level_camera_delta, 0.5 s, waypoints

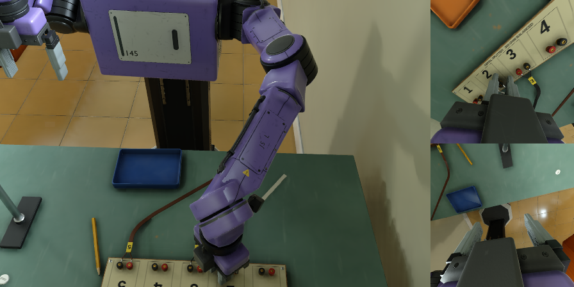R -357 452 611, 0 100 0, -99 0 10, 94. L 5 685 303, 0 100 0, -59 0 81, 19. Base. Camera 722, -1 74 67, 100 1 0

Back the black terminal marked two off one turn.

R500500500 L501500514499650500500 B500500500
